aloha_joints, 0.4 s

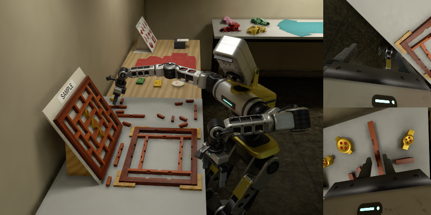R joints 95 66 -104 41 -83 65 5, 503 -661 50, 30 -17 -94, -50 -87 0, 33. L joints -27 125 29 101 121 -83 26, 412 351 179, 0 0 -100, 0 -100 0, 110. Torso joints 347. Base. Camera 1000 1195 1028, -36 -80 -48, -91 42 -2
[-0.463, 2.189, 0.511, 1.756, 2.103, -1.443, 0.447, 1.00, 1.650, 1.148, -1.808, 0.716, -1.455, 1.142, 0.090, 0.30, 0.347, 0.000, 0.000, 0.000]

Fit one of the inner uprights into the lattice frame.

[-0.462, 2.188, 0.510, 1.756, 2.103, -1.443, 0.447, 1.00, 1.577, 1.139, -1.802, 0.703, -1.425, 1.081, 0.084, 0.30, 0.347, 0.000, 0.000, 0.000]
